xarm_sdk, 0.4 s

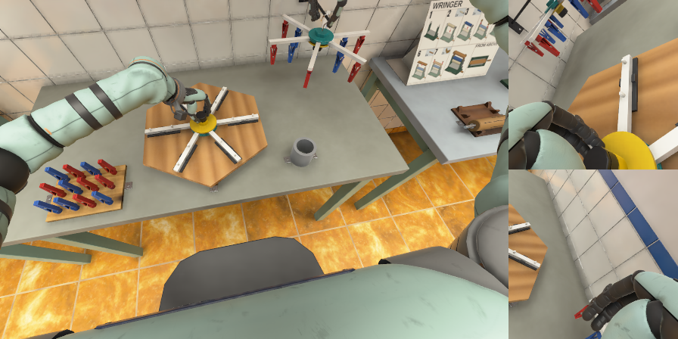R 580 -266 352, 0 0 -100, 82 57 0, 26, tips 13 20 105, 18 59 105, 3 59 105. L 559 52 124, 0 1 -100, -67 74 1, 24, tips 14 -22 104, 18 -58 105, 3 -59 105. Base. Camera 108 -14 587, 46 -10 -88, -19 -98 2
right.set_servo_cartesian([580.2, -265.5, 351.9, 180.0, -0.3, 124.6])
right.set_gripper_position(275)
right.move_thumb(12.7, 20.0, 104.7)
right.move_index(17.7, 58.7, 105.0)
right.move_middle(3.1, 58.7, 105.5)
left.set_servo_cartesian([558.7, 51.7, 123.8, 179.2, 0.4, -137.7])
left.set_gripper_position(248)
left.move_thumb(13.6, -22.4, 104.1)
left.move_index(17.8, -57.8, 105.3)
left.move_middle(2.7, -59.3, 105.0)
base.move(0.0, 0.0, 0.0)

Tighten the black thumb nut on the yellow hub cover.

right.set_servo_cartesian([580.3, -265.5, 351.9, 180.0, -0.2, 124.6])
right.set_gripper_position(273)
right.move_thumb(12.9, 20.4, 104.7)
right.move_index(17.7, 58.8, 105.0)
right.move_middle(3.2, 58.8, 105.5)
left.set_servo_cartesian([560.5, 54.6, 123.5, 179.6, -0.4, -188.3])
left.set_gripper_position(90)
left.move_thumb(12.3, -30.8, 102.1)
left.move_index(17.4, -50.8, 103.8)
left.move_middle(3.1, -56.2, 103.8)
